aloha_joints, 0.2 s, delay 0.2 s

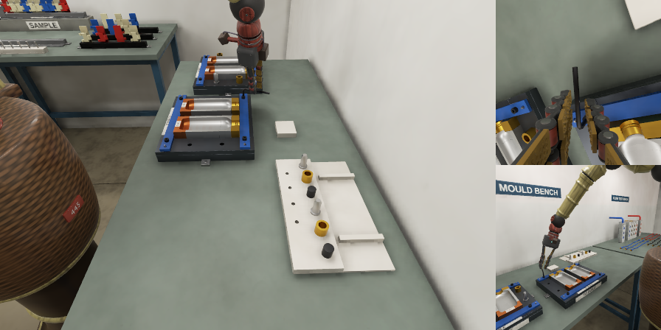R joints -34 34 28 78 38 30 17, 576 478 102, 4 40 -92, -24 -88 -40, 17. Torso joints 322. Camera 629 -334 481, -7 74 -67, 100 9 -1
[-0.601, 0.591, 0.487, 1.357, 0.667, 0.520, 0.302, 0.13, 0.322]

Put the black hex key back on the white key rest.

[-0.473, 0.438, 0.853, 1.250, 1.452, 0.623, -0.533, 0.13, 0.322]
